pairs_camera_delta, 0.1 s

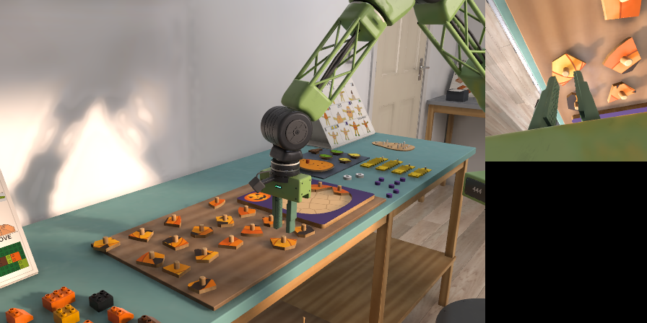R 96 160 1078, 0 96 27, -75 -18 63, 25. Base. Camera 497, 0 -96 -28

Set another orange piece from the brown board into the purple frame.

position x=+0 y=+3 z=+1 rotation rx=+0.0 ry=-0.1 rz=+0.0 | base forward=+0 left=+0 turn_left=+0.0
